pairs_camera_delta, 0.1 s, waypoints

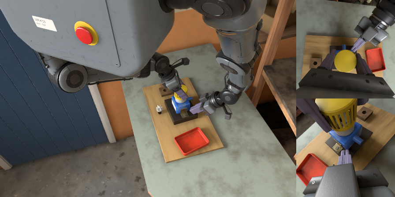R 209 53 1176, -58 34 74, 40 -67 62, 1. L 153 -33 1138, 55 51 66, 11 74 -66, 60. Base. Camera 998, -9 -66 -75

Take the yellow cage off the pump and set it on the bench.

R: position x=-1 y=+4 z=+4 rotation rx=+0.1 ry=+1.3 rz=-0.7 grip=+5 | L: position x=-1 y=-7 z=-9 rotation rx=+0.4 ry=-0.2 rz=+0.1 grip=-13 | base forward=+0 left=+0 turn_left=+0.0
